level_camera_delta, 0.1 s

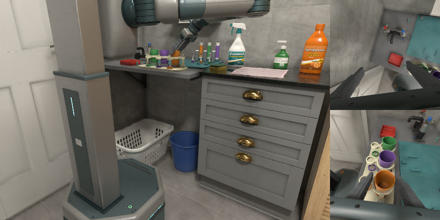R 62 115 1342, -56 72 42, 60 0 80, 71. L -227 -241 1575, -21 95 24, 95 25 -16, 128. Base. Camera 1093, 0 35 94, 100 1 0

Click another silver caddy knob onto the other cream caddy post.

R500494500500500500500 L500500500500500500500 B500500500
